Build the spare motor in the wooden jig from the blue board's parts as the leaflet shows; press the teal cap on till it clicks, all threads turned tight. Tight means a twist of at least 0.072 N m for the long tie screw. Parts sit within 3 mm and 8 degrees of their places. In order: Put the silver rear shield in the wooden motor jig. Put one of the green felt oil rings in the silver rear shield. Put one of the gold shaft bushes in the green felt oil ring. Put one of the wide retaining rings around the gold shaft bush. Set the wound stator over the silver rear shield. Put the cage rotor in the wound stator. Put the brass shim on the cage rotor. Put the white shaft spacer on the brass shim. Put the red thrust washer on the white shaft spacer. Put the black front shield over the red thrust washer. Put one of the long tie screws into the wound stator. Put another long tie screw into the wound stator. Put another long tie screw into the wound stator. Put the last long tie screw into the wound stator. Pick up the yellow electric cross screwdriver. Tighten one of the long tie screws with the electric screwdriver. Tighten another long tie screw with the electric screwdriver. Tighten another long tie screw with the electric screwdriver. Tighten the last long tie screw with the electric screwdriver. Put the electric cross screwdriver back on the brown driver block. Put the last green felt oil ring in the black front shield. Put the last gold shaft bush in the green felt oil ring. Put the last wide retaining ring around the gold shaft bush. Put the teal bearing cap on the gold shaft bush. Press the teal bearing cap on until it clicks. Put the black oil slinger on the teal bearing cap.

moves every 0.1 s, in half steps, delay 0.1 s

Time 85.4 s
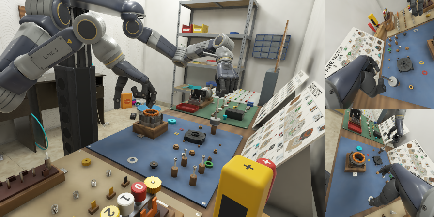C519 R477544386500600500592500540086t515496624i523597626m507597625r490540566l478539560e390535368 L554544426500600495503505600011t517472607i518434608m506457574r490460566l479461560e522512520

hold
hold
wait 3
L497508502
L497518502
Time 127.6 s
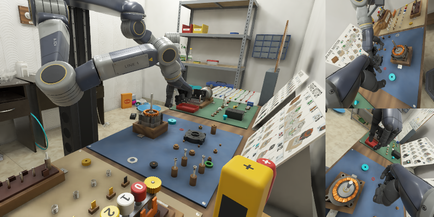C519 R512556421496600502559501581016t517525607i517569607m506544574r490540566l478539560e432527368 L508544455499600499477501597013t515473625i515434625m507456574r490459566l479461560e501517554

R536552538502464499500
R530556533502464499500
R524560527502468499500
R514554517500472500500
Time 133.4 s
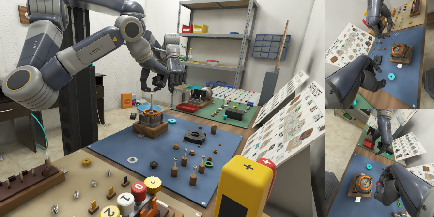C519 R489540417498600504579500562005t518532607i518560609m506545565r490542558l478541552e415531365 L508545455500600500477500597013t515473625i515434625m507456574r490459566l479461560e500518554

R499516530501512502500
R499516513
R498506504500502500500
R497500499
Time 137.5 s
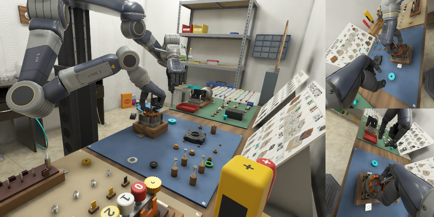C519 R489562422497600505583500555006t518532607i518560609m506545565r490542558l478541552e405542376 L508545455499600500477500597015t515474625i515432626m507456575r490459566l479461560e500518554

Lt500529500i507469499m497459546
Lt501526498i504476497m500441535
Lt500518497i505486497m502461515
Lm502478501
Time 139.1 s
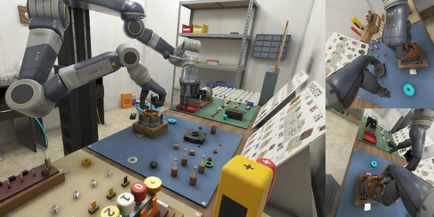C519 R489559422497600504583500555012t517527606i517567608m506543572r490540562l478540557e406541374 L522552431500600504507496600089t515505625i523401625m506400625r490459566l479461560e517514532

R497428499m500500501r500500502l500500502 L537546431502528499500
R498416501500502500500m500500501r500500502l501499502 L534550437502526499500
R495412489499504498500r500500502 L528550449502522499500
R487416470497506499500i500499500 L518548466501518497500
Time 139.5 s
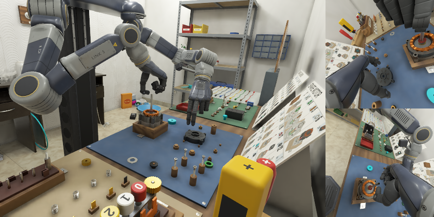C519 R489542422497600504584500554012t517527606i517567608m506543574r490540565l478539559e415535369 L530563416501600506527494596090t515506624i523401625m506400625r490459566l479461560e522514514

R478434447497508499500r500500501 L511538480499514498500
R473460426497510499500e463480472 L503526491500510500500e500502478
R468486412497510499500 L499516498
R469508410497510499500 L498506501501502497500
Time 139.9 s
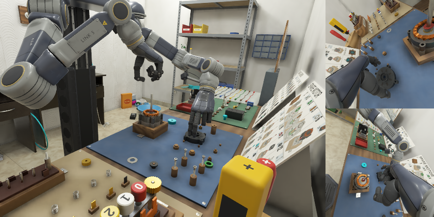C519 R485530409499600502587500549012t517527606i517566608m506543574r490540566l479539559e415528362 L532571412502600507537493593090t515506624i523401625m506400625r490459566l479461560e521515505

R471526416497510499500
R474536423497508499500
R479542439497506499500
R486544459497506499500
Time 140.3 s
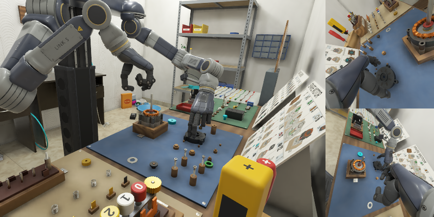C519 R479537390500600501590500543012t517527606i517566608m506543574r490540566l479539559e400533365 L532571412503600507537493593090t515506624i523401625m506400625r490459566l479461560e521515505

R490538475
R493528490497504499500 L498498501
R497516499e490506507
hold
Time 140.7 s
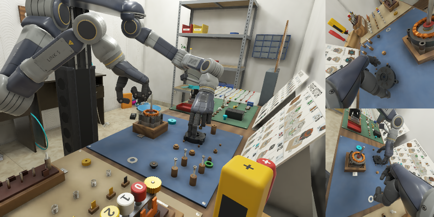C519 R477544385500600500592500540012t517527606i517566608m506543574r490540566l479539559e393538371 L532571412503600507537493593090t515506624i523401625m506400625r490459566l479461560e521515505

R498500501
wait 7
R499498503 L499498503
hold
R499500503
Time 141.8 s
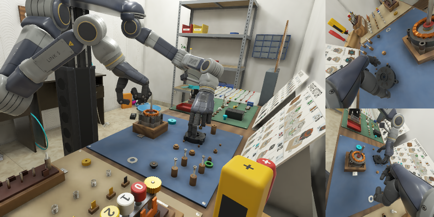C519 R477545386500600500592500540012t517527606i517566608m506543574r490540566l479539559e392538371 L532571412503600507537493593090t515506624i523401625m506400625r490459566l479461560e521515505

hold
hold
L499508503
L502516503
L501524502
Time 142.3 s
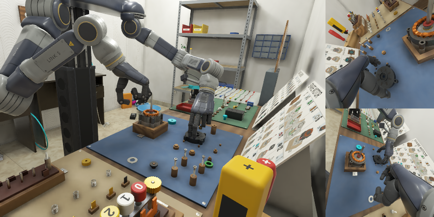C519 R477545386500600499592500540012t517527606i517566608m506543574r490540566l479539559e392538371 L532573412503600507537493593090t515506624i523401625m506400625r490459566l479461560e521515505

L498526501
L497522502
L498514501
L498506501
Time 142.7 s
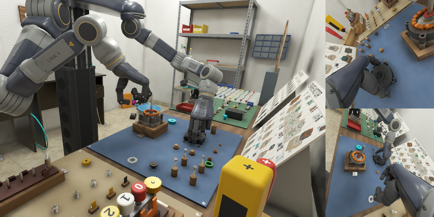C519 R477545386500600499592500540012t517527606i517566608m506543574r490540566l479539559e392538371 L533578412503600507537493593090t515506624i523401625m506400625r490459566l479461560e520518505

hold
hold
Lt500496500i500504500m500505500
Lt500495500i500505500
Lt500495500i500504500m500505500
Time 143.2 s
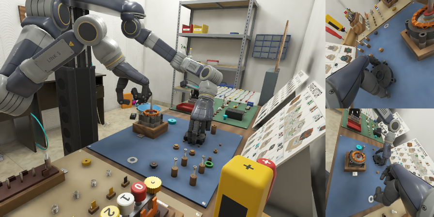C519 R477545386500600499592500540012t517527606i517566608m506543574r490540566l479539559e392538371 L533578412503600507537493593087t515504625i523402625m506402625r490459566l479461560e520518504

Lt500496500i501505500m500505500
Lt500496500m500505500
Lt500496500i500505500m500505500
Lt499500500i499500500m501500500
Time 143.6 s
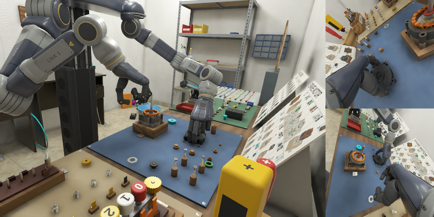C519 R477545386500600499592500540012t517527606i517566608m506543574r490540566l479539559e392538371 L533578412503600507537493593074t515498624i524409625m506409625r490459566l479461560e520518504

Lt500492500i499503500m500504500r500500499l500500499
Lt501483500i500508500m500508499r500500497l500500497
Lt501477499i500511500m500511499
Lr500500497l500500497
L498492501t501476499i499513500m500513499r500500497
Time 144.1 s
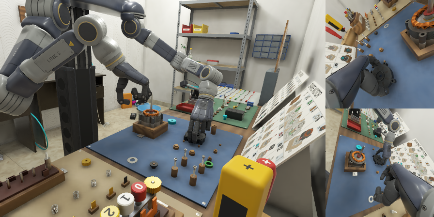C519 R477545386500600499592500540012t517527606i517566608m506543574r490540566l479539559e392538371 L533578412503600507537493593071t515496624i524410625m506410625r490459563l479461557e520518504

L498486501l501499498
L498482501r500500497l501499498
L498480501
L497470502i499512500r500499497l500500498e508484502
